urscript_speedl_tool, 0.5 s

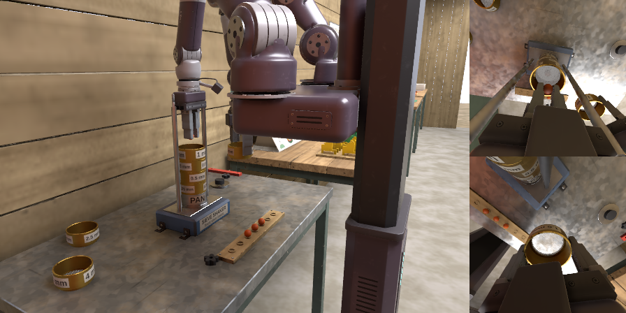R 16 244 1072, 0 100 0, -41 0 91, 81. L -129 178 983, 0 100 -1, 51 0 86, 18. Base. Camera 1210, 0 24 97, 100 2 0

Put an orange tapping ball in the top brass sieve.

speedl(in_tool([0.000, -0.001, -0.001, 0.00, 0.00, 0.00]), a=5) # right
rq_move(68) # right
speedl(in_tool([0.001, -0.003, 0.068, 0.00, 0.00, 0.00]), a=5) # left
rq_move(231) # left
set_base([0.000, 0.000, 0.000])
